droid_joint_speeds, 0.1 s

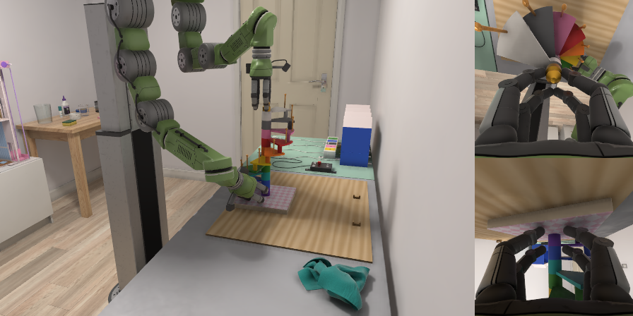R joints 23 0 16 58 85 -104 -164, 467 -146 830, 20 76 -61, -97 26 0, 28, tips 18 -21 146, 18 23 146, -18 22 146, -18 -22 146. L joints -36 6 79 31 67 -156 -159, 467 -84 1121, 0 0 -100, 15 -99 0, 20, tips 19 17 147, 18 -19 147, -18 -6 146, -18 6 146. Torso joints 836. Base. Camera 762 -1156 1310, -32 89 -31, 94 33 -1

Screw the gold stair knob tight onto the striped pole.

[0.00, 0.00, 0.00, 0.00, 0.00, 0.00, 0.00, 0.78, 0.000, 0.000, 0.000, 0.000, 0.000, 0.000, 0.000, 0.000, 0.000, 0.000, 0.000, 0.000, 0.00, 0.02, -0.02, 0.00, -0.01, 0.01, -0.01, 0.81, 0.000, 0.013, 0.001, 0.000, -0.020, 0.005, 0.000, -0.020, 0.004, 0.000, 0.013, 0.002, 0.000, 0.000, 0.000, 0.00]
